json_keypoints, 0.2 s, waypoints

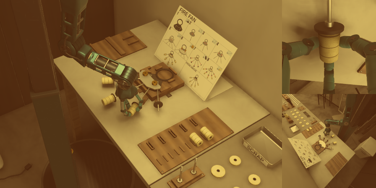R 236 -81 46, 17 -17 -97, 26 -94 21, 34, tips 0 -25 152, 22 13 152, -22 13 152. Base. Camera -49 -1200 1324, 20 67 -71, 96 -27 1
{"arm": {"points": [214.9, -61.3, 162.2, 228.8, -55.8, 40.1, 242.8, -107.1, 51.5], "thumb": [0.0, -25.2, 151.9], "index": [22.1, 12.8, 152.5], "middle": [-22.4, 12.9, 152.4]}, "base": [0.0, 0.0, 0.000]}

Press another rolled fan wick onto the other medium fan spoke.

{"arm": {"points": [213.1, -63.1, 162.1, 229.3, -64.5, 41.6, 239.4, -101.6, 49.8], "thumb": [1.0, -12.1, 146.9], "index": [6.1, -1.2, 143.5], "middle": [-6.9, 3.7, 145.3]}}
